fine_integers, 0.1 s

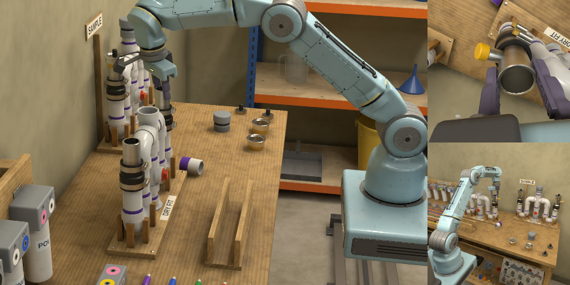R 671 -15 256, -11 -10 -99, -64 77 -1, 36. Base. Camera 317 1651 903, 11 -90 -42, -99 -14 3
67097,-1454,25636,10207,-28199,880,3623,0,0,0

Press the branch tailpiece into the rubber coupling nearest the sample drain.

67201,-1547,24135,10159,-28123,966,2201,1,-24,-1
